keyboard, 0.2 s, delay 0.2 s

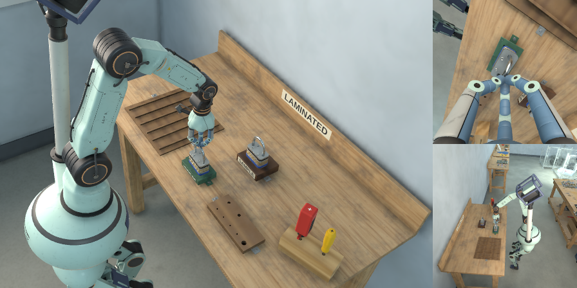R 3 1170 1152, 0 100 0, 86 0 51, 0, tips 0 -8 147, 7 4 148, -6 4 148. Base. Camera 1317, 4 71 70, 100 -5 0

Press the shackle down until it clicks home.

> f7 thumb 0 1 -1 index -1 -1 -1 middle 2 0 -1
